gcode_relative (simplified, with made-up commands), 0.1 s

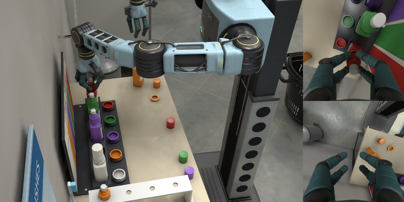R 337 -294 999, 0 0 -100, -32 95 0, 28, tips 19 -22 131, 19 22 131, -19 22 131, -19 -22 131. L 544 -31 936, 0 0 -100, 91 41 0, 7, tips 19 12 129, 19 -11 129, -19 -11 128, -19 11 129. Base. Camera 460 1059 1789, -10 -75 -66, -99 13 0

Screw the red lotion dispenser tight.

T2 G91 G1 X-0.3 Y-0.6 Z-0.1 A-0.1 B-0.1 C-12.0 S0.0
